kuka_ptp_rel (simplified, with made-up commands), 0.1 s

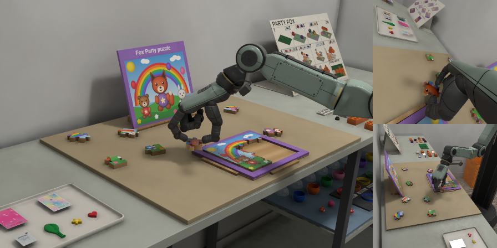R joints 6 26 80 11 -70 -16, 747 -17 61, 1 3 -100, 99 16 2, 21, tips 22 28 129, 24 82 131, 8 54 76, -13 50 68. Torso joints 687. Base. Camera 475 1242 585, 21 -91 -35, -97 -25 6

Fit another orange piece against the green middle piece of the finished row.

PTP_REL {A1 0.83, A2 -2.97, A3 4.44, A4 -3.32, A5 -1.06, A6 5.72}
GRIP(5.7)
